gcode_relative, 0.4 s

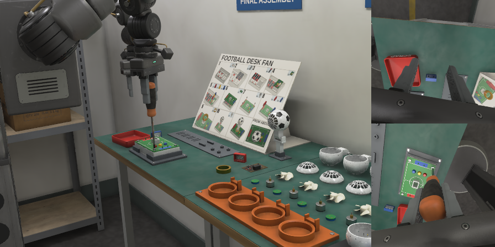R 349 -43 198, 0 -1 -100, -77 -64 1, 29. L 411 310 152, 0 0 -100, 100 0 0, 48. Base. Camera -32 -1339 469, 34 91 -25, 93 -37 -6

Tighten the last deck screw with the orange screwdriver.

T1 G91 G1 X0.7 Y0.2 Z-0.1 A-0.1 B0.0 C-47.3 S21.1
